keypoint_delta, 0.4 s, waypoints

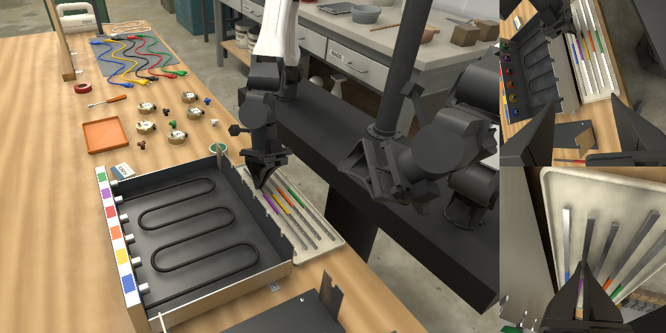R 17 543 631, 7 89 -45, 88 16 45, 5. L 185 375 471, -55 78 29, 84 50 23, 75. Camera 1363, 0 61 79, 100 1 0

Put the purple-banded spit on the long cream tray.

R500500500489497494511501505
